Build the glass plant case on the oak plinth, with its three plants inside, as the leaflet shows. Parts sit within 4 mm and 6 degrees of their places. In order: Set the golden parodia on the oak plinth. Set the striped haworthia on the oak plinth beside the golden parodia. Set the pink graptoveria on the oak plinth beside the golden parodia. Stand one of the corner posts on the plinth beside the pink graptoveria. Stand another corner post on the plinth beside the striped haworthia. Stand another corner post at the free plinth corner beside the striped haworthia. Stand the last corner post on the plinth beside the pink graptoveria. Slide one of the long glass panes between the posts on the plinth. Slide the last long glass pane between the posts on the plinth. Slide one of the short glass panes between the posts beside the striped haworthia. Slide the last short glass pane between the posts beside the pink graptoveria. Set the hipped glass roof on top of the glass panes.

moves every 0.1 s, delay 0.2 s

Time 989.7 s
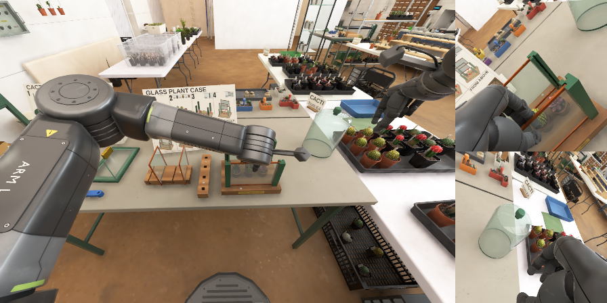C545 R602557340500600500546500589016t515525624i515569626m506543574r490540566l478539560e632530254 L523597334501600503483503401000t515460625i521443625m504446625r487450621l472449610e440531308 E499540

L499499499t500502500i500498500m500498501r500498500l500497500
L499497499t500502500i500497500m500497500r500497500l500497500
L499489499t500507500i500494500m500494500r500492500l500494500
L498480499t500511500i500490500m500489500r500486500l500486500
L496473500500501500500t500511500i500491500m500490500r500489500l500488500e496484495
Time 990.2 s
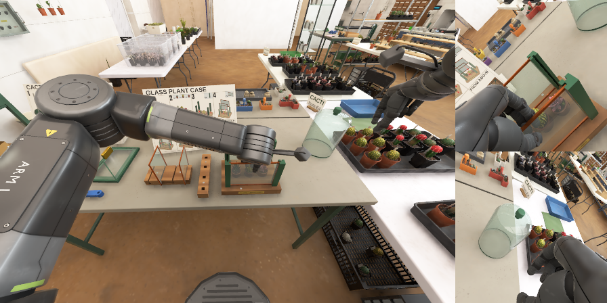C545 R602557340500600500546500589016t515525624i515569626m506543574r490540566l478539560e632530254 L523596334501600503483503401007t515463625i521440625m504442625r487446621l472444610e440531308 E499540

L492471500500503500500i500495500m500493500r500490500
L478476502500508500500l500494499
L465484503501513500500
L457490504501515500500l500497500
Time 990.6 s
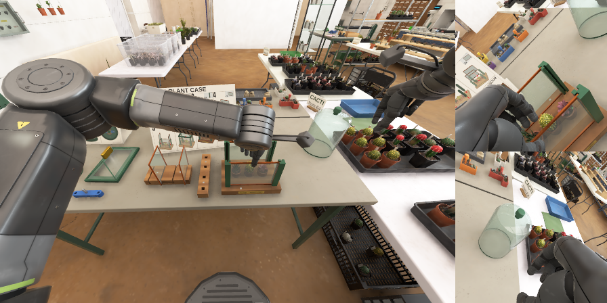C545 R602556340500600500546500589016t515525624i515569626m506543574r490540566l478539560e631530254 L518585335501600503478503403027t515474625i521432625m504432625r487432621l472432609e432525305 E499540

L458494504500514499500e450503486
L463497504500515499500
L469497503501517500500
L470499503501518500500
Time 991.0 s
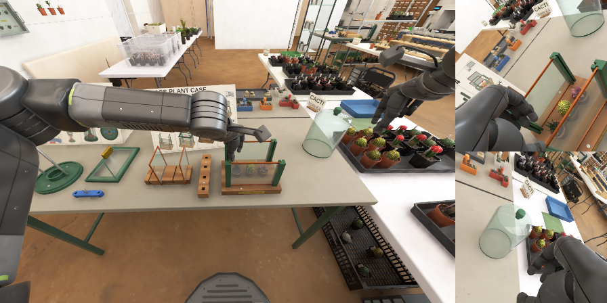C545 R602557341500600500546500589016t515525624i515569626m506543574r490540566l478539560e632530254 L502582337502600503456504410028t515474625i521432625m504432625r487431621l472429609e411527300 E499540

L467498504500518500500
L464498504500518500500
L462499504501518500500
L460499504501518500500
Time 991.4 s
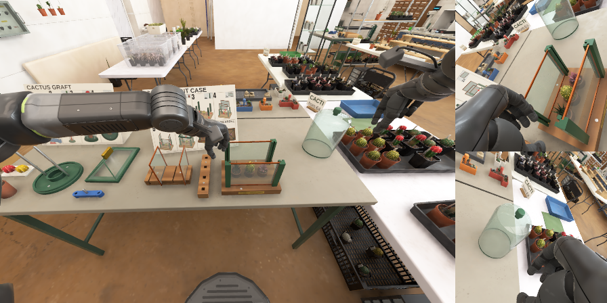C545 R602557341500600500546500589016t515525624i515569626m506543574r490540566l478539560e632530254 L488582339503600503434505425028t515474625i521432625m504432625r487431621l472429609e395533292 E499540

L460499504500518499500e473512479
L460499505501519499500
L460500505501519500500
L461501504500518500500
